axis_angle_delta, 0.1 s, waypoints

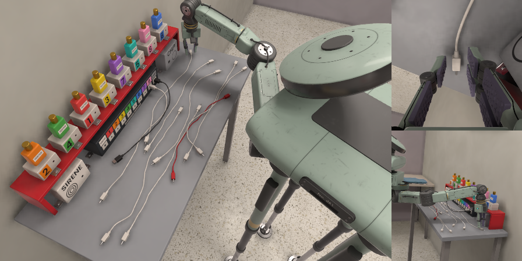R 854 -208 37, 13 -9 -99, 56 83 0, 30. Base. Camera -11 538 894, 45 -40 -80, -67 -74 0

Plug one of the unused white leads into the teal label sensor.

position: 0.1 0.0 -1.4; rotation: 0.39 0.50 -0.77 0.3; gripper: 0.0
base: 0.0 0.1 0.0
